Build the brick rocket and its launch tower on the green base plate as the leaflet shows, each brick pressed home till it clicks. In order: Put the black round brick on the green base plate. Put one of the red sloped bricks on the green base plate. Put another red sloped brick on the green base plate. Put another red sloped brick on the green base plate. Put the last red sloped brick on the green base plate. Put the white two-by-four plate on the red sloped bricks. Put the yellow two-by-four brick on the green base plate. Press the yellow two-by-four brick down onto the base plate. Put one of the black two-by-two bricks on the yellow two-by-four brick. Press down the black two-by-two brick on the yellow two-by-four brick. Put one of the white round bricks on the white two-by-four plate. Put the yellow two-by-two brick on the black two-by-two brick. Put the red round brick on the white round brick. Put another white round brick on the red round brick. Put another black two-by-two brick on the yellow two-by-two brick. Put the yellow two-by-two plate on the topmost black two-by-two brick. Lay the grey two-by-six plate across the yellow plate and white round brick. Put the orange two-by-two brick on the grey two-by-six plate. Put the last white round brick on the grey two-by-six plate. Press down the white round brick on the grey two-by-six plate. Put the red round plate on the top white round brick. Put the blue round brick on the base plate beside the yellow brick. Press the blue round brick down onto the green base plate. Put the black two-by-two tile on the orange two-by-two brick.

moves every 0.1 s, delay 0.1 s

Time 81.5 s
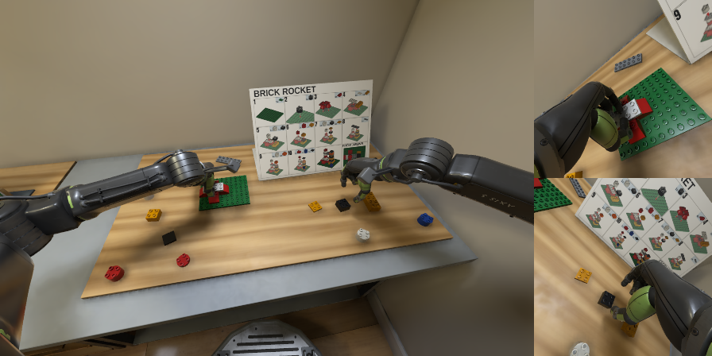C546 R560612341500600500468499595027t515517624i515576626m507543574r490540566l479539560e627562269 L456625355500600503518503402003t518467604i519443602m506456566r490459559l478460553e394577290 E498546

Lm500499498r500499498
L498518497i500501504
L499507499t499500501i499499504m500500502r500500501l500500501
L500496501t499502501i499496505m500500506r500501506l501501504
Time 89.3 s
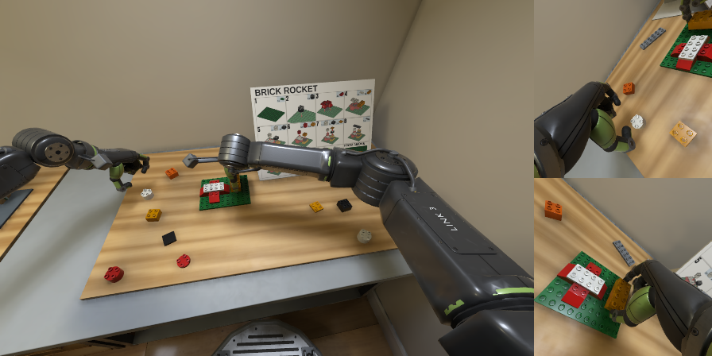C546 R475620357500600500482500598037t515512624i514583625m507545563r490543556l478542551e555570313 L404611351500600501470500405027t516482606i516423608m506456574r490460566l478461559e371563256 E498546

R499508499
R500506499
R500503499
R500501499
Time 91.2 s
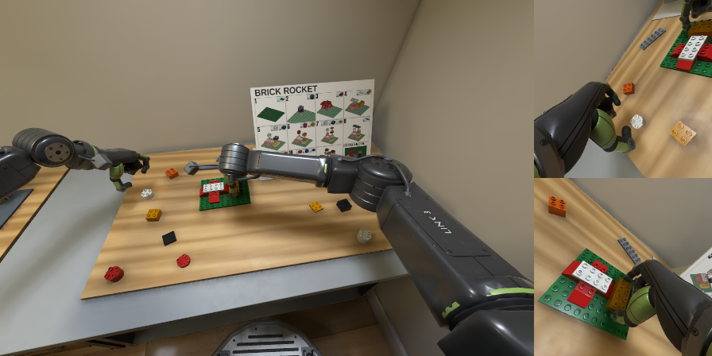C546 R473625357497600500482499598037t513512624i514584625m507545563r490543556l478542551e555573313 L404611351500600501470501405027t516482606i516423608m506456574r490460566l478461559e371563257 E498546

R504518496
R504519496
R505522496
hold
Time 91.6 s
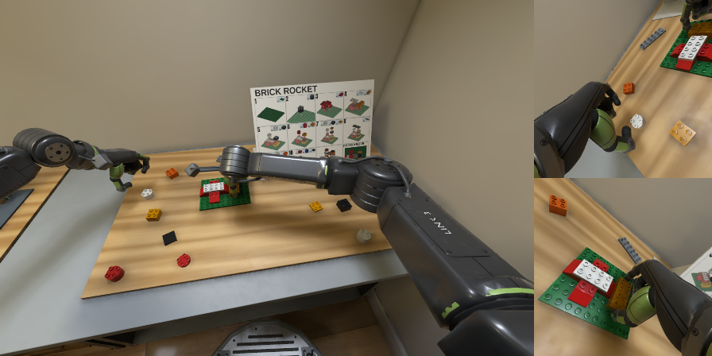C546 R474626357497600501482498598037t513513624i514585625m507545563r490543556l478542551e555574313 L404611351500600501470501405027t516482606i516423608m506456574r490460566l478461559e371563257 E498546

hold
hold
R502512499t502519497i502479498
R500503501t500501500i500500501
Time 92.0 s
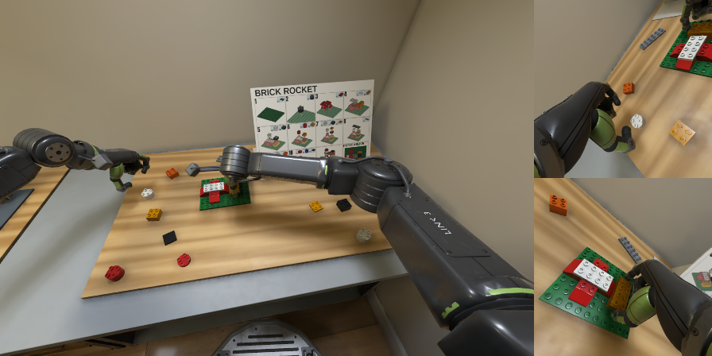C546 R474626357497600500482499598036t513514624i514586625m507545563r490543556l478542551e555574313 L404611351500600501470501405027t516482606i516423608m506456574r490460566l478461559e371563258 E498546

R500500501t500498500i500502500e497502499
R501499500t500497500i500505500
Rt501490500i501508500m500499503r500499502l500499501
R501496499t502490500i501506500m500499507r500500504l500498504
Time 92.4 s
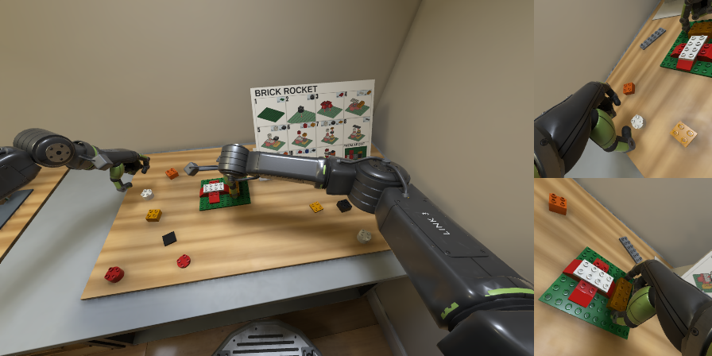C547 R473627357498600499482501598041t513510624i514588625m507545563r490543556l478542551e554574312 L404612351500600501470500405027t516482606i516423608m506456574r490460566l478461559e371563256 E498546

R501491499t502494500i501500500m500498507r500499503l500499503
R501485499t501500500i500496500m500499507r500498506l501499505
R501483499i500496500l501499504
R501485500t500503500m499500504r500499506l501499505
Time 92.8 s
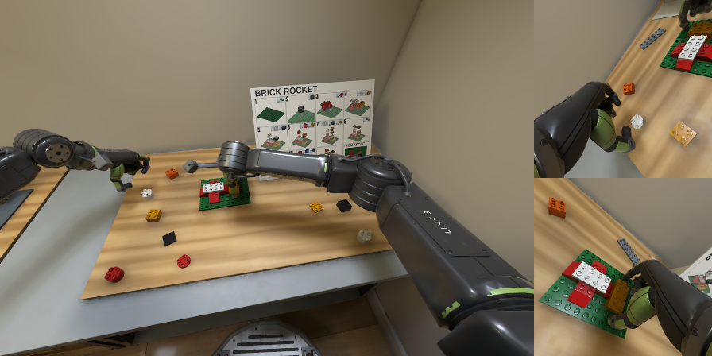C546 R474623357498600499482500598050t515502624i515591625m507543571r490541560l478540555e555573313 L404612351500600501470500405027t516482606i516423608m506456574r490460566l478461559e371563256 E498546

R500489509t500508501i500494501m500500501r500500503l500500502
R498493518t500503500i500498500m500500501r500500502l500500501
R496498522500499499500t500501500
R496501520
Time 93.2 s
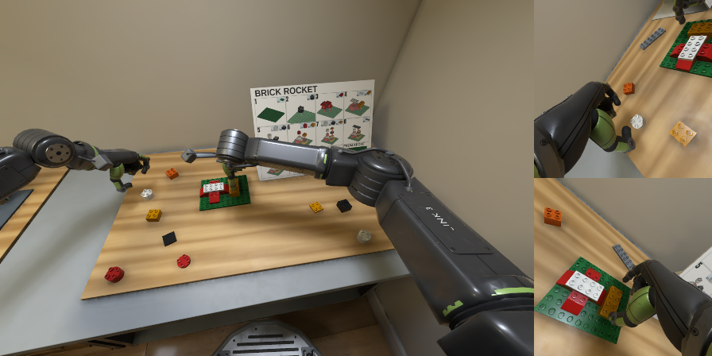C546 R473619361498600499482501598041t515508624i515586626m506543574r490540566l479539559e553570313 L404611351500600501470500405027t516482606i516423608m506456574r490460566l478461559e371563256 E498546

R499504512
R501508503
R502509500
R502507500
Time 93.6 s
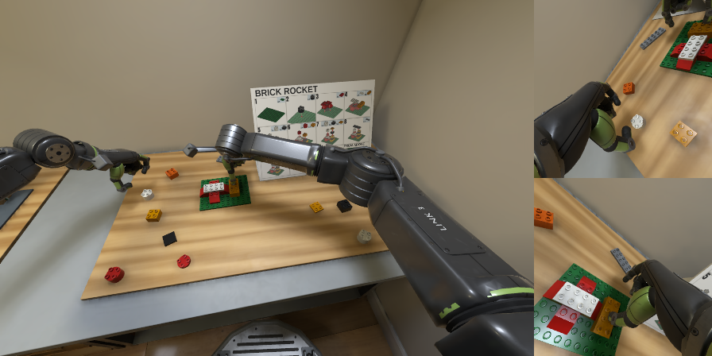C547 R472621367499600499481501598043t515507624i515587625m506543574r490540566l479539559e549570313 L404612351500600501470500405027t516482606i516423608m506456574r490460566l478461559e371563256 E498546

R502508499
R502511499t500501501
R503514499
R504517499
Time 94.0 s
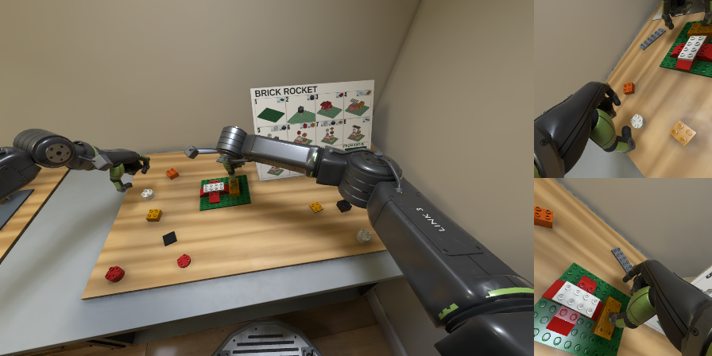C546 R472622368499600499481501598045t515505624i515587625m506543574r490540566l479539559e549571313 L404611351500600501470501405027t516482606i516423608m506456574r490460566l478461559e371563257 E498546

R504521499
R504523499
R505524498t501503501
hold
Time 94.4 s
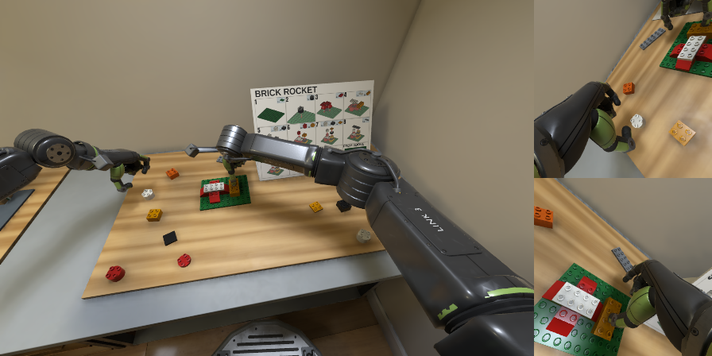C546 R472622369499600498481502598045t514505624i515587625m506543574r490540566l479539559e548571314 L404611351500600501470501405027t516482606i516423608m506456574r490460566l478461559e371564258 E498546

Rt502503501
Rt502503501
R505522499
R503513498
